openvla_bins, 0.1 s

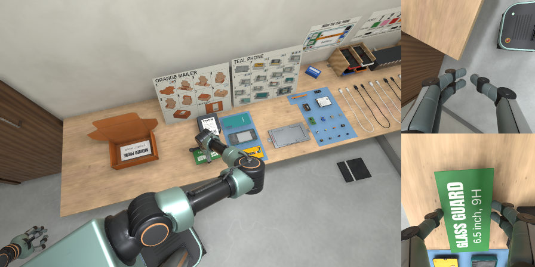R 30 111 1108, 5 38 92, -30 -88 37, 84, tips 0 -53 145, 12 48 147, -12 48 147. L -694 448 864, -7 11 99, 56 82 -6, 6, tips 0 12 145, 12 -11 146, -12 -11 147. Base. Camera 1094, -3 -39 -92

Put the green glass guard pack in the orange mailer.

127 123 117 132 140 123 139 128 128 128 128 128 128 128 128 128 128 128 128 128 128 128 14 128 128 128 128 128 128 128 128 128 128 128 128
